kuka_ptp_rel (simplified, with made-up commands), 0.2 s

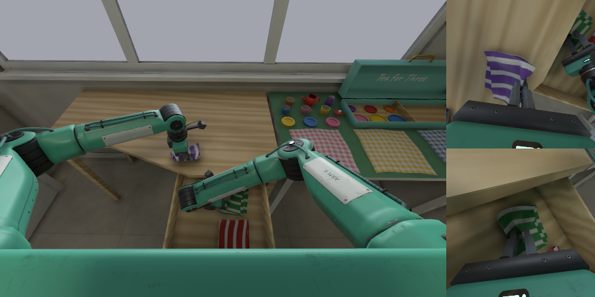R joints 61 -2 -117 86 49 -107 119, 436 -9 655, 32 -60 -73, -38 -79 48, 16. L joints 68 38 -86 101 72 -82 -17, 561 155 793, 0 -4 -100, -99 -17 1, 5. Torso joints 610. Base. Head 0 52. Camera 131 1 1394, 61 0 -79, 0 -100 0

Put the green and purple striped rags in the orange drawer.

R: PTP_REL {A1 0.01, A2 0.12, A3 0.00, A4 0.21, A5 0.01, A6 -0.10, A7 0.07}
R: GRIP(22.2)
L: GRIP(0.0)
